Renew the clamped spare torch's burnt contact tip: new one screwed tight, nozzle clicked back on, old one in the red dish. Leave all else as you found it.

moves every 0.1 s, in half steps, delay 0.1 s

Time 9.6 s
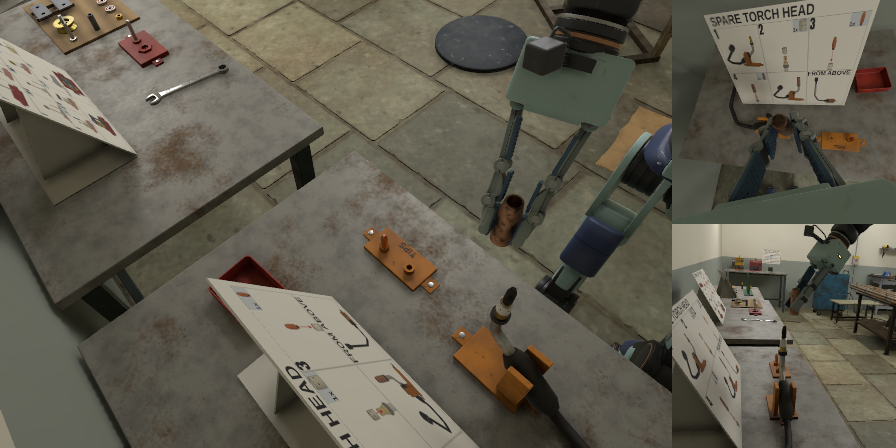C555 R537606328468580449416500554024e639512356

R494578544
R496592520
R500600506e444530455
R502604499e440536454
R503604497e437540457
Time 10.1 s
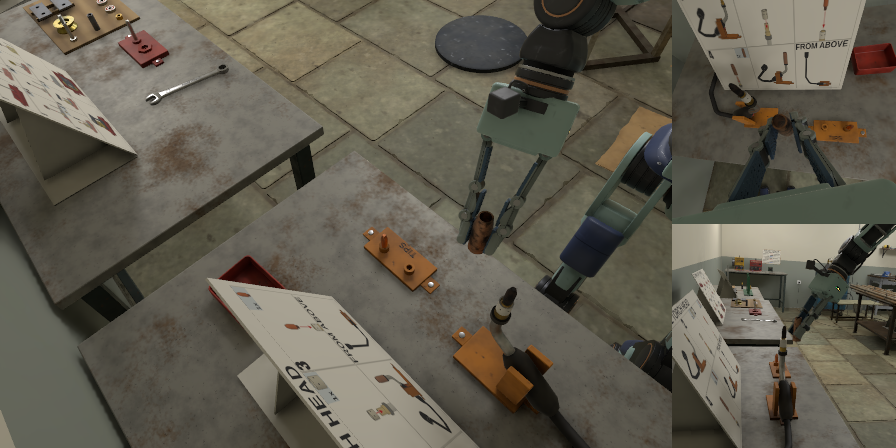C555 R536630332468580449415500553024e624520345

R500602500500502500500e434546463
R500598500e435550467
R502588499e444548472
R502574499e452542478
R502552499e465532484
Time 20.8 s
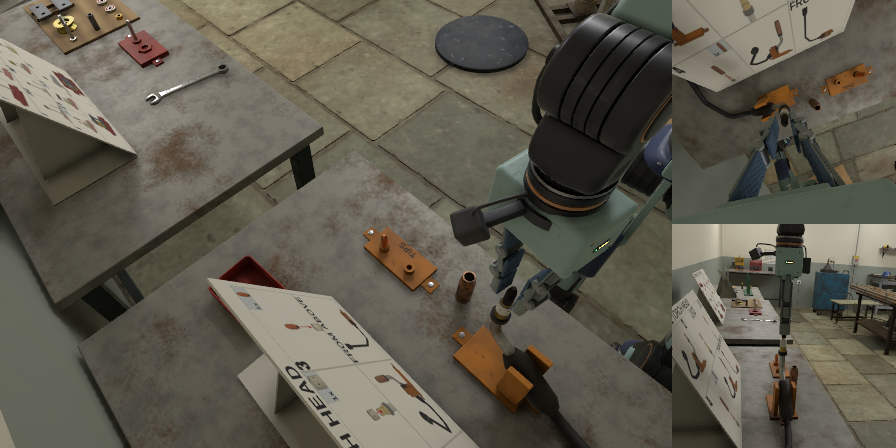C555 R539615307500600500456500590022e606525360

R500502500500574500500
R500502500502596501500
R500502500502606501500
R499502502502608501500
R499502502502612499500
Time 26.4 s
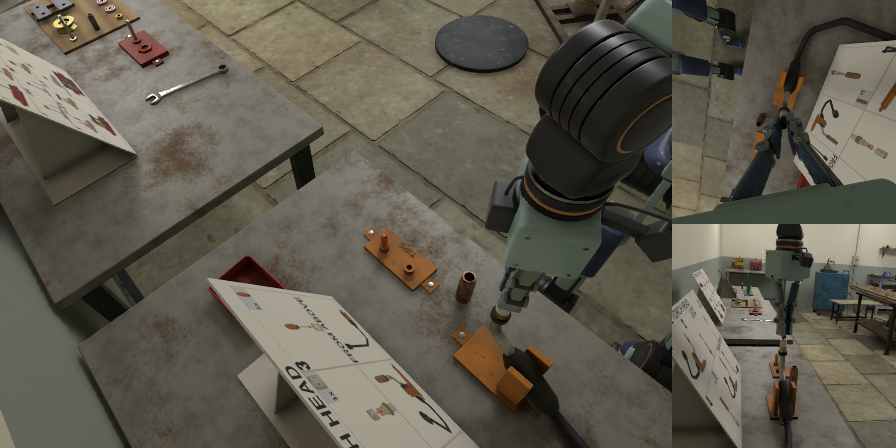C555 R539617307499600500502500400010e616524344

R503494503497390497500
R503494503498390499500
R503494503498392499500
R503494503497392497500
R503492503497390497500
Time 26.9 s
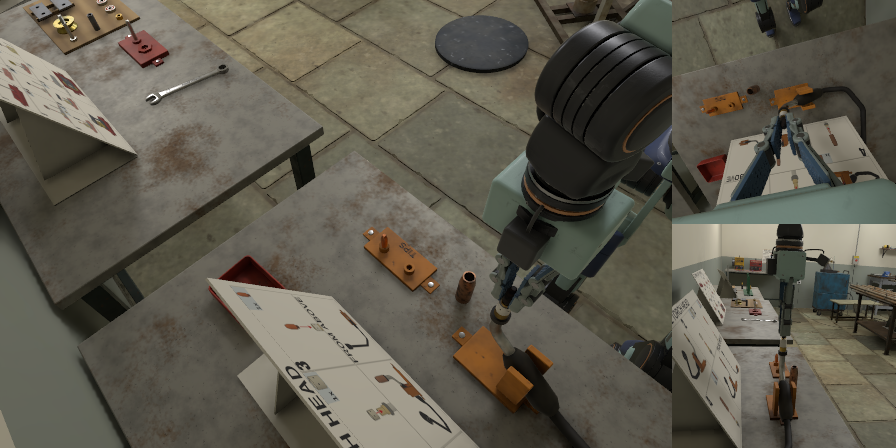C555 R539617307500600500587500450010e613524348

R503492503498388499500
R501492502498390499500
R501492502496392499500
R501492502496390499500
R501490502498390499500
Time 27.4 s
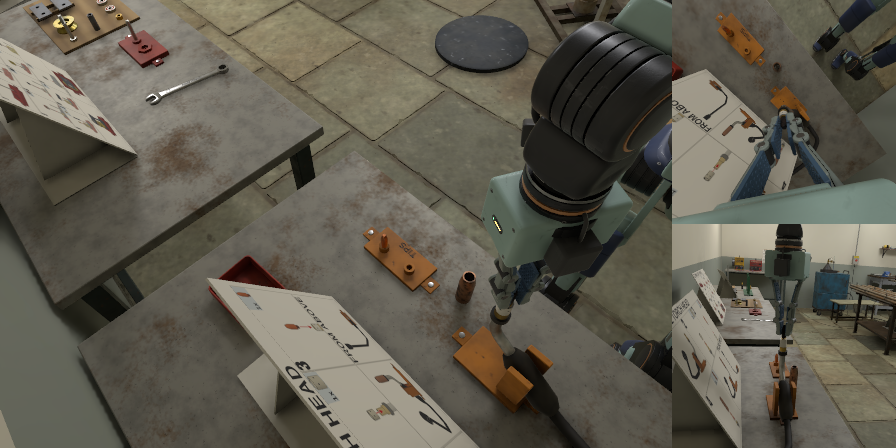C555 R539617307500600500586500550010e611524353

R501490502498390499500
R500490500496390499500
R500490500496390499500
R500488500496390501500
R502488501496394501500
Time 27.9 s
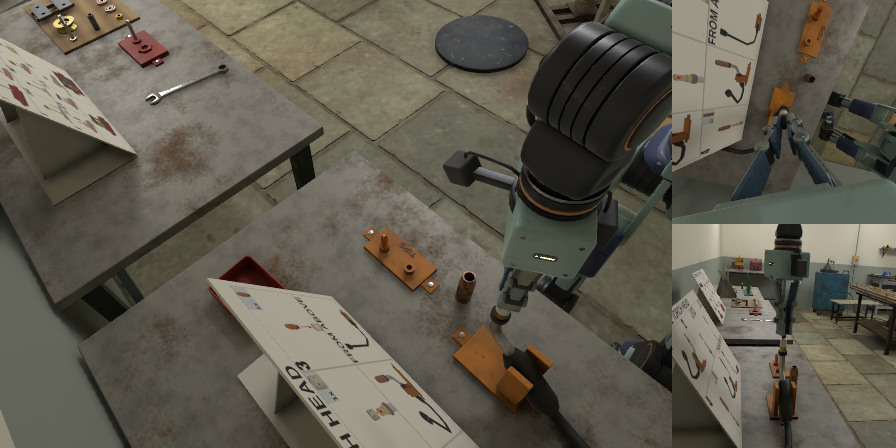C555 R539617307500600501501499600010e607525357

R502488501496404501500
R502488501498426501500
R500488500498458499500
hold
hold
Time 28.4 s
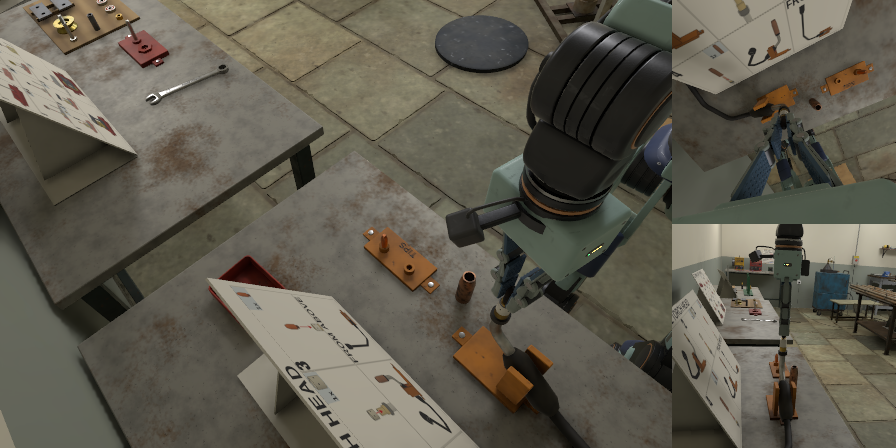C555 R539617307501600500447500585010e605526360

R502488501499500502500
hold
hold
R500488500500500500511
hold
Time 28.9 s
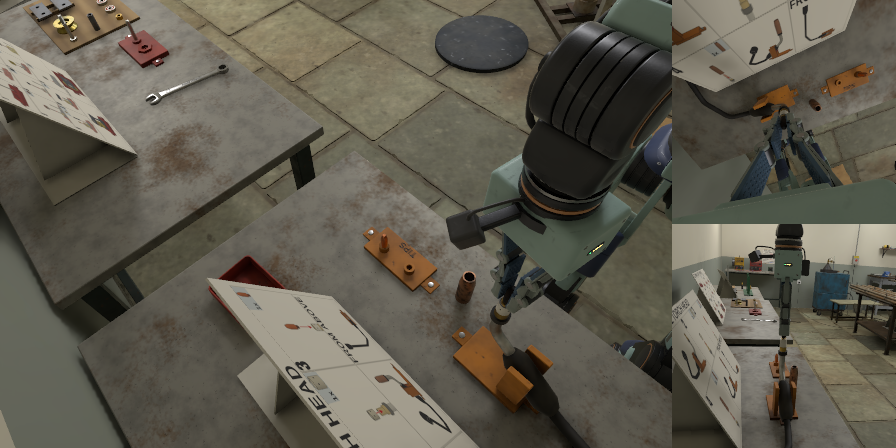C555 R539617307500600500447500585010e606526360

hold
hold
R502504501500506500500
R502504501500532500500
R502502501501560498500
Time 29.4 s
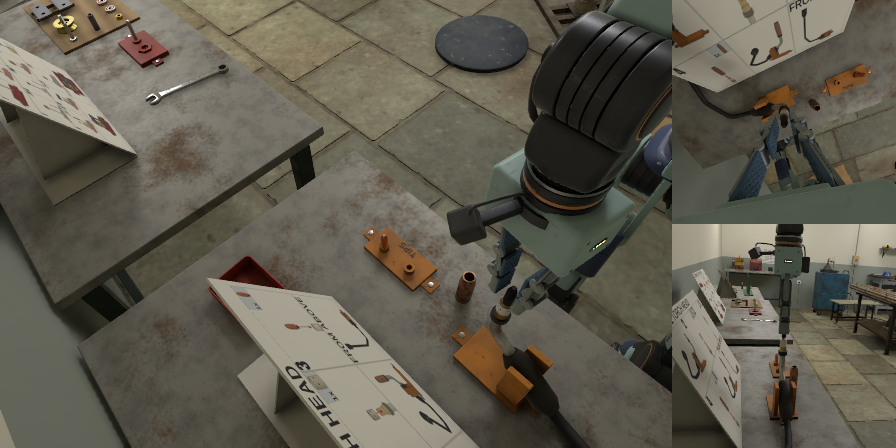C555 R539615307500600500456500590022e606525359

R499502502502586499500
R499502502502604501500
R499502502502610501500
R499502502502610499500
R500502500502610499500
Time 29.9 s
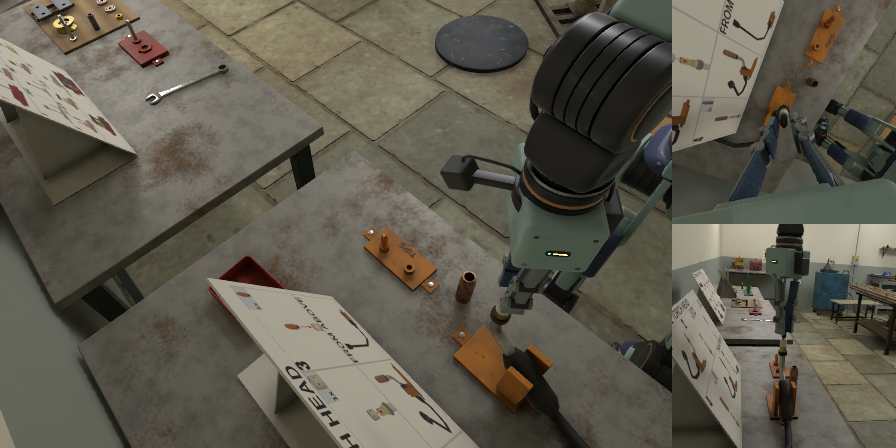C555 R539615308500600500536500593022e609524355

R502502501504610501500
R502502501504610501500
R502502501502612499500
R500502500502610499500
R500502500502610501500
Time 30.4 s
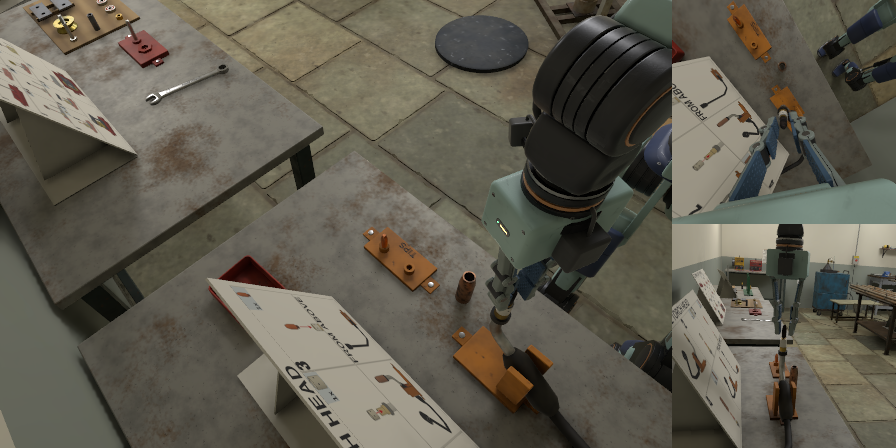C555 R539616308500600500600500505022e612524351

R502502499502610501500
R502502501502610501500
R501502498502610499500
R501502498502612499500
R501502498502612501500
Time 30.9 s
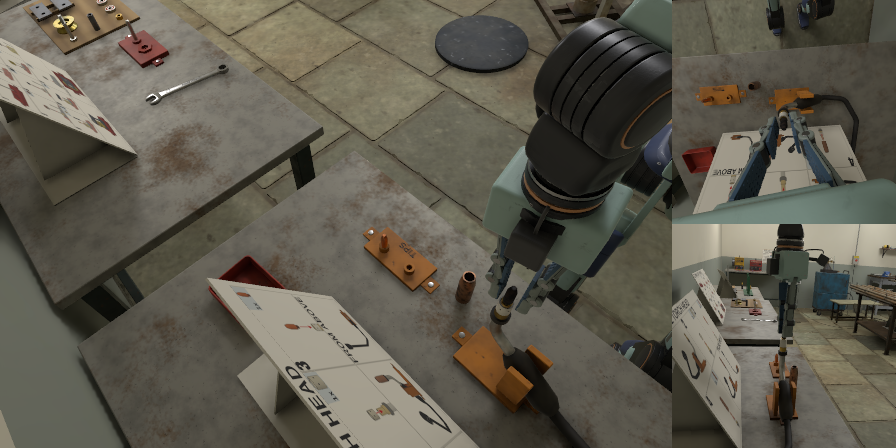C555 R540617307500600500555500416022e614524346

R501500498502610501500
R501498498502610499500
R501500498502610499500
R500502500504610501500
R500500500504610501500
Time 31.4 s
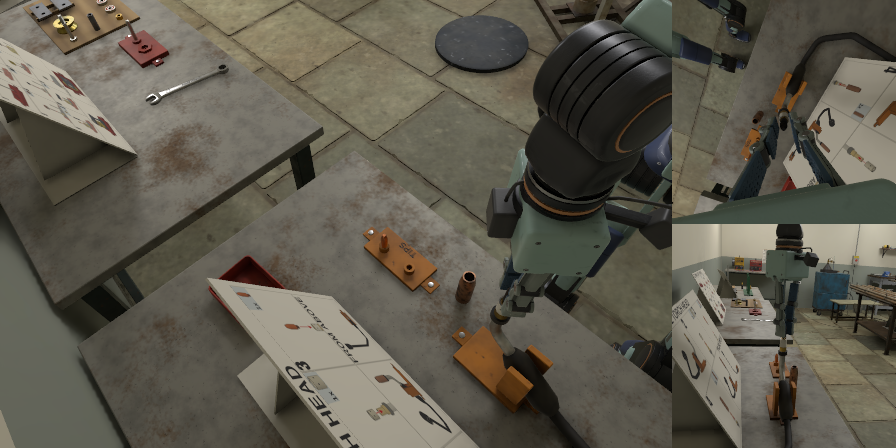C555 R540617307500600500456500410022e617524341

R499500498502610501500
R498500499502610501500
R498500499502612501500
R498500499502612501500
R498500499502610501500
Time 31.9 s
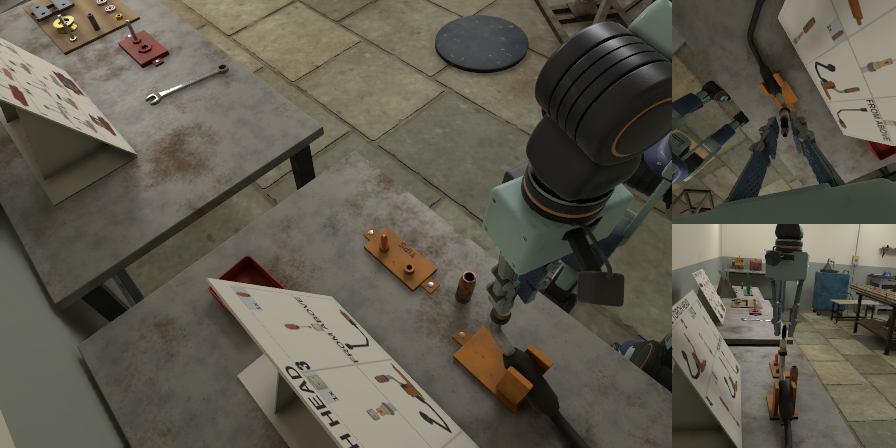C555 R539617307500600500401500483022e619526335

R498500499502608501500
R498500499502610501500
R498500499502608501500
R499500502502594501500
R499500502502574501500
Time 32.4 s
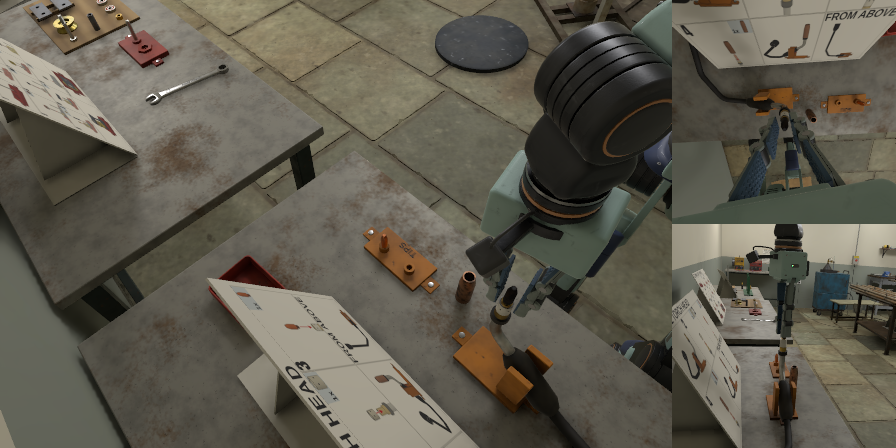C555 R539617307500600500434500575022e621528330

R500500500500542500500
R498500499500516500500
hold
hold
R500500500500498500478
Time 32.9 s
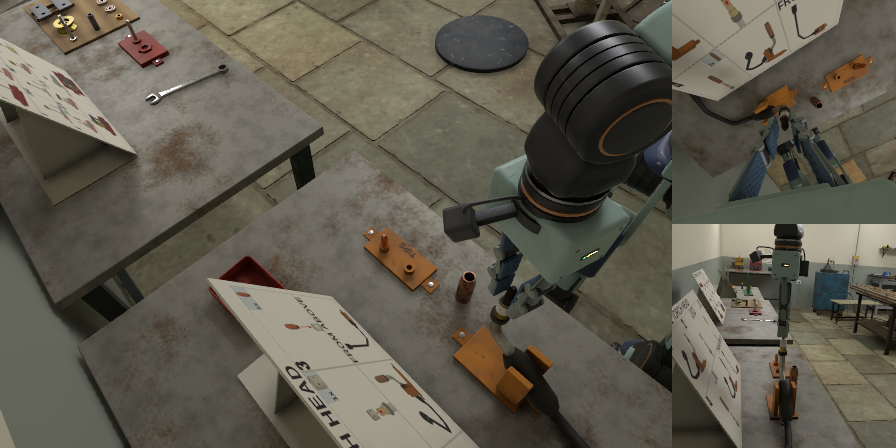C555 R539616307500600500457500590022e622528328

hold
hold
hold
hold
hold
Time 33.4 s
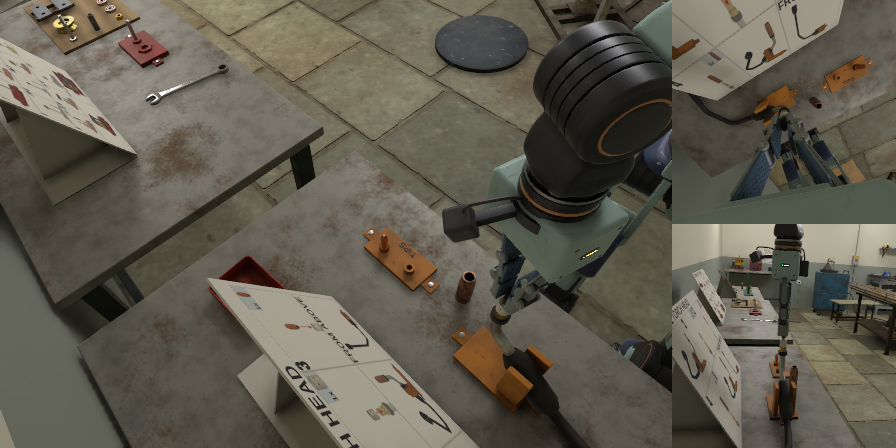C555 R539617307500600500456500590011e622528328

R501500498500496500500
R502500499500470500500
R502500499498440499500
R502500499498414499500
R502500499498398499500
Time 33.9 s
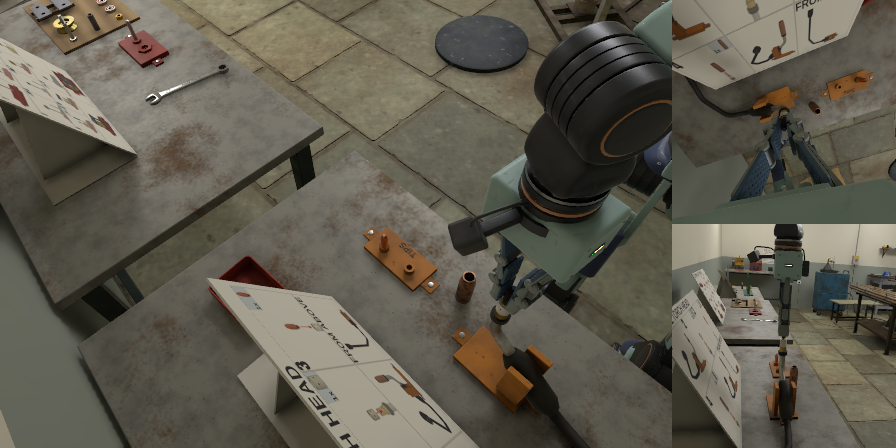C555 R539617307500600500431500572011e621527331

R502498499498390499500
R502498499497388497500
R502498501497390497500
R502498501496392499500
R502498501496392499500
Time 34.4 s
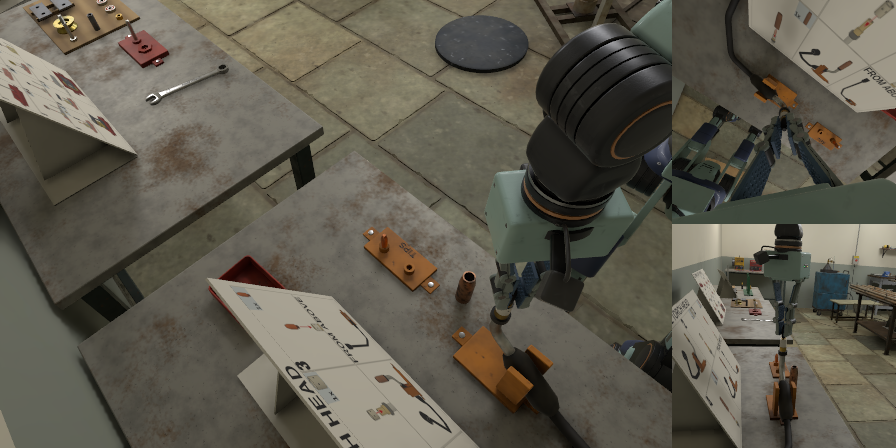C555 R539617307499600501403500477011e619525337

R502496501497390497500
R502496501499390498500
R502496501498390499500
R500496500496388499500
R500496500496390499500
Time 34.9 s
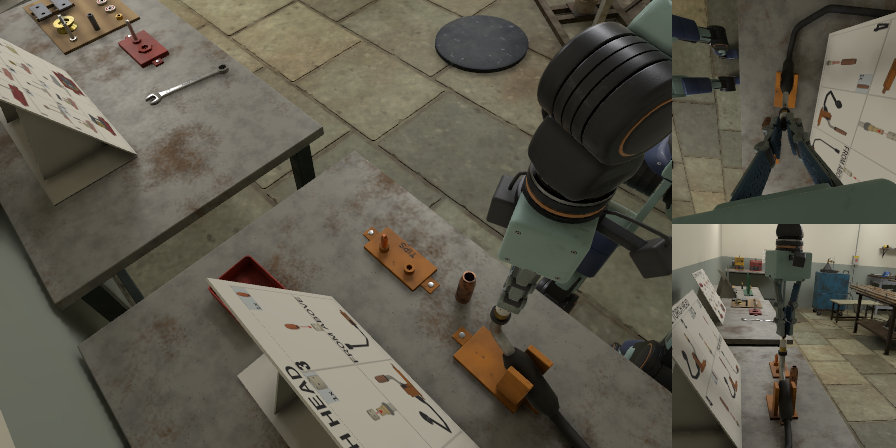C555 R540616307500600500480500402011e616524342

R500496500498390499500
R500494500498390499500
R500494500496390499500
R498494499496390499500
R498494499496390499500
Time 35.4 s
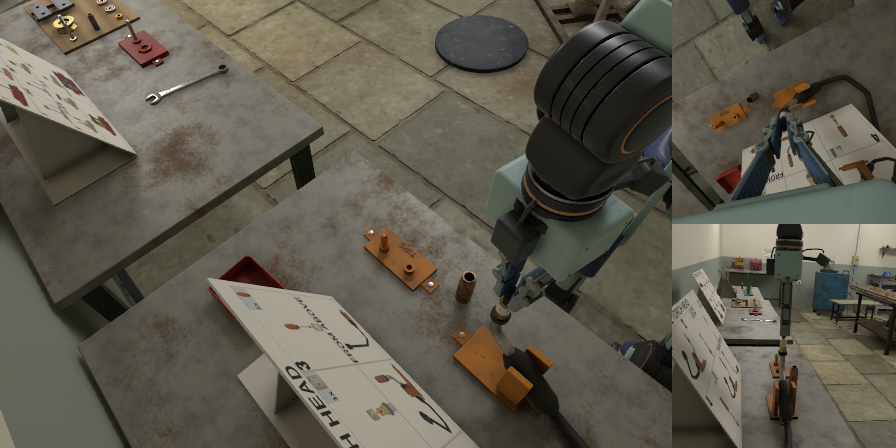C555 R540616308500600501568501426011e614524347

R499494498496390499500
R499492498496388499500
R499492498494388498500
R499492498494390498500
R499492498496390499500
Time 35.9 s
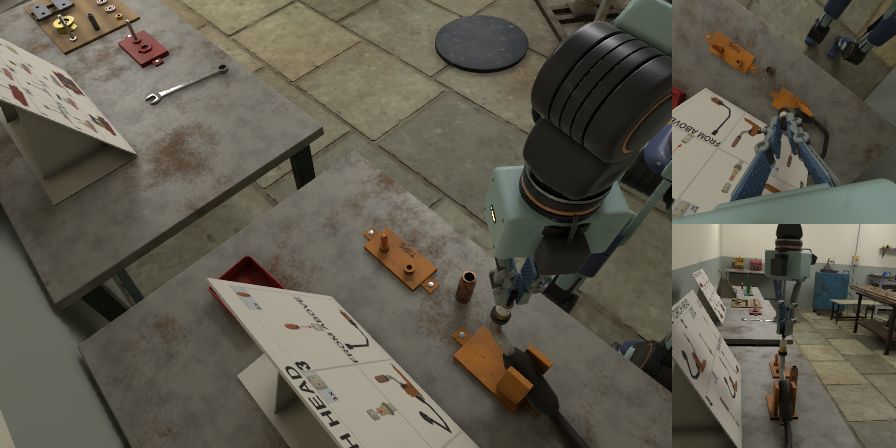C555 R539616308500600501598500521011e611524352

R501490496496390499500
R501490496496390499500
R501490496496388499500
R501490496496390499500
R503488497496390499500
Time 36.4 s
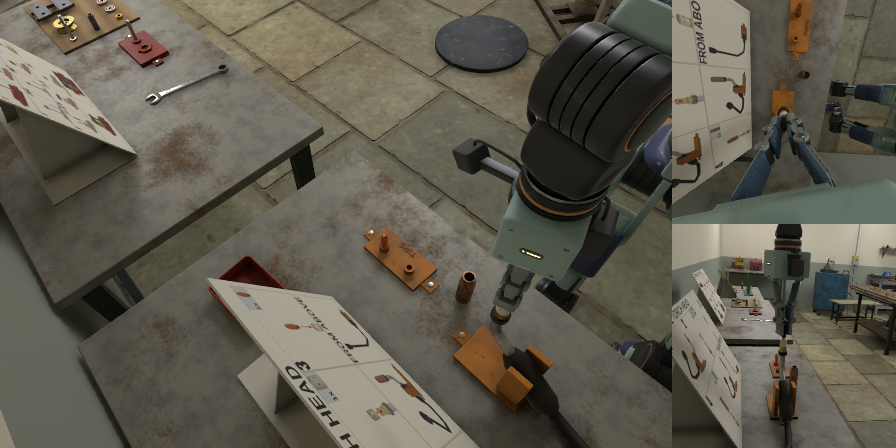C555 R539617308500600501531499595011e608525356

R503488497496392499500
R503488497496406499500
R502488499496426499500
R502488499496458499500
R502488499498486499500
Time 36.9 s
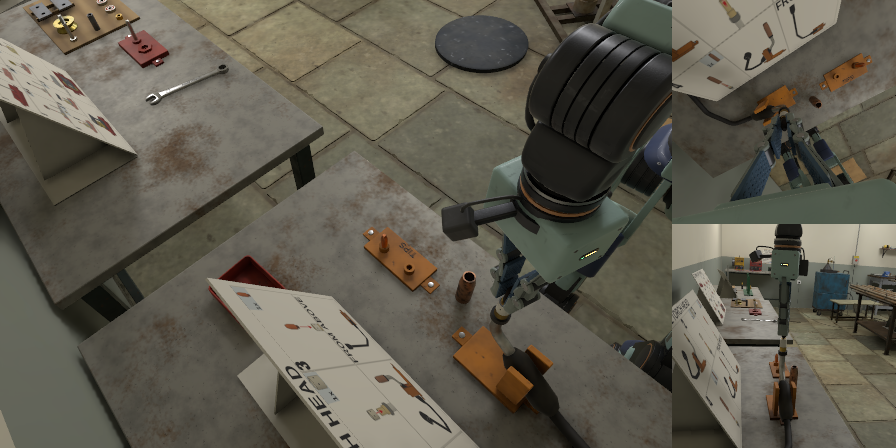C555 R539617307500600500448500585011e606526360

hold
hold
R502488499498500499511
hold
R504490499500502500500
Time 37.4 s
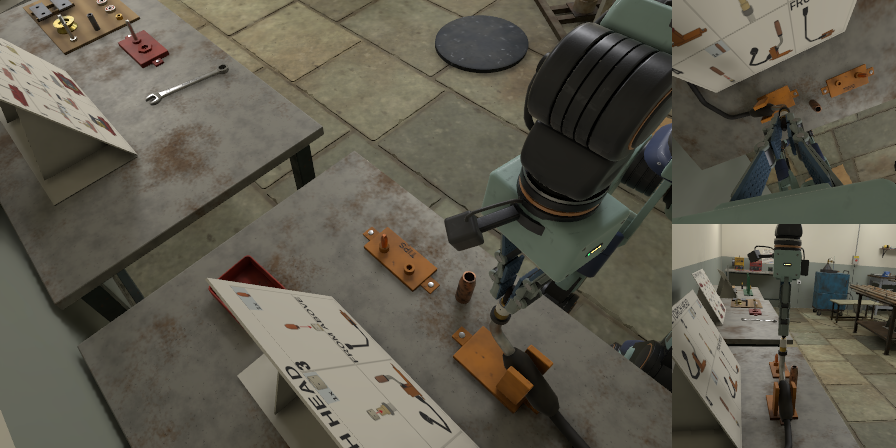C555 R539615307500600500446500584015e606525360

R501504502
R499506504501516498500
R499504504501546498500
R499502502502576501500
R500502500502594501500
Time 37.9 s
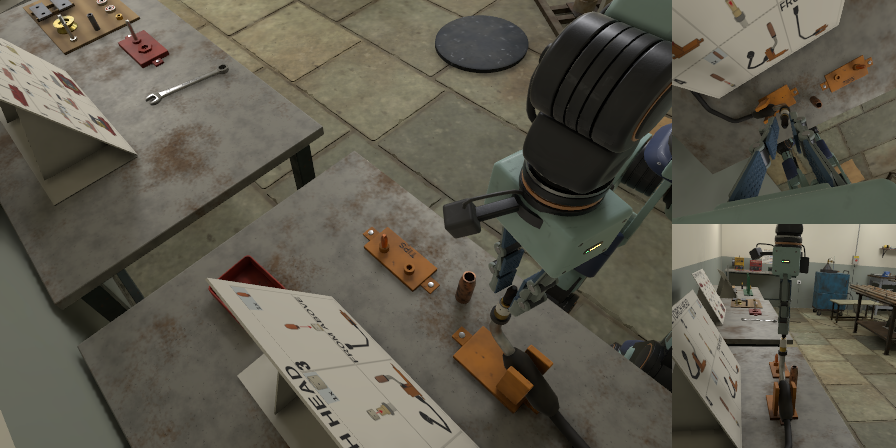C555 R539615307500600500477500597022e607525358

R501502502502604499500
R501502502502610499500
R499502502504610501500
R501502502504610501500
R502502501502610501500
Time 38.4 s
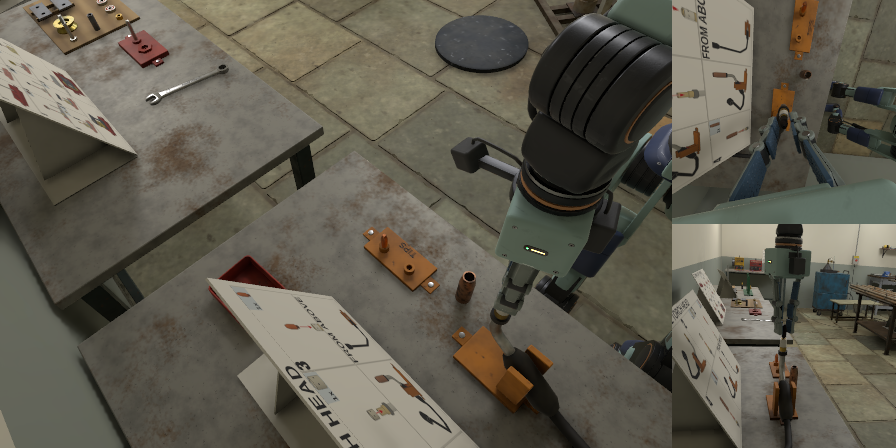C555 R539616308500600500563500577022e610524354

R501502502502610501500
R502500501502608499500
R502500501502610499500
R500502500502610501500
R502502499502610501500
